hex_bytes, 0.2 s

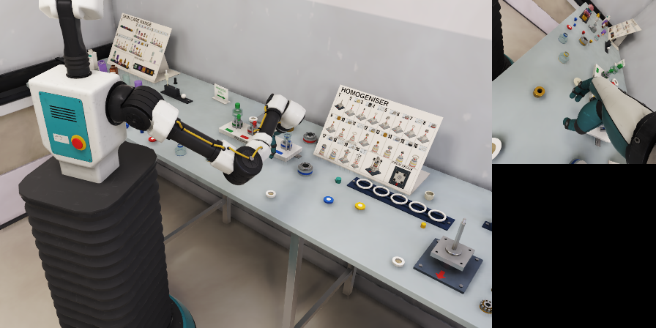R 91 920 1486, 0 100 0, -72 0 70, 45, tips 15 17 124, 24 76 126, 6 76 125, -9 40 66, -21 39 60. Base. Camera 1017, 1 55 84, 100 -2 0

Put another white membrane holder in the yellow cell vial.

9386A185A7FF7F954C882800800800800800800800800800800800800800800800800800800
